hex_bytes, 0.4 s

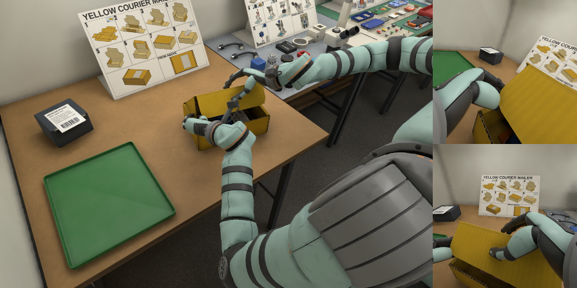R 45 491 675, -70 69 -21, -39 -12 92, 42, tips 16 17 105, 17 68 107, 4 75 105. L -61 549 639, -8 42 90, 100 0 9, 0, tips 12 -34 104, 17 -44 105, 3 -44 105. Base. Camera 647, 0 72 69, 100 0 0

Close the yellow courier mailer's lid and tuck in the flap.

7B084884F55985E5697BA8068027FF80381F80380C84A8047FF7FD7FD800800800FFF800800800800800800800800800800800800
